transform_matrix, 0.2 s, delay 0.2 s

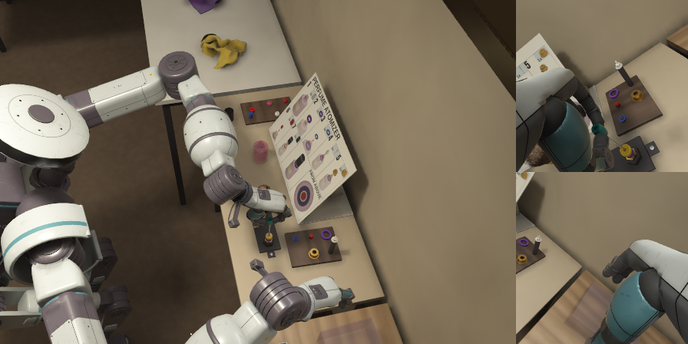R 619 -598 296, 0 0 -100, 100 0 0, 119, tips 21 -14 152, 30 130 154, 6 130 155. L 673 -263 137, 7 2 -100, -98 17 -7, 3, tips 25 -40 133, 28 -71 135, 9 -56 79. Camera 306 -910 1409, 26 53 -81, 91 -41 3
right matrix: 0.001 1.000 0.000 0.619 1.000 -0.001 0.001 -0.598 0.001 0.000 -1.000 0.296; gripper: 0.119; thumb: 0.021 -0.014 0.152; index: 0.030 0.130 0.154; middle: 0.006 0.130 0.155
left matrix: -0.173 -0.982 0.071 0.673 -0.985 0.174 0.016 -0.263 -0.028 -0.067 -0.997 0.137; gripper: 0.003; thumb: 0.025 -0.040 0.133; index: 0.028 -0.071 0.135; middle: 0.009 -0.056 0.079

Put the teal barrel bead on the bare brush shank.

left matrix: -0.173 -0.982 0.070 0.674 -0.985 0.174 0.016 -0.263 -0.028 -0.066 -0.997 0.121; gripper: 0.000; thumb: 0.027 -0.049 0.129; index: 0.029 -0.063 0.131
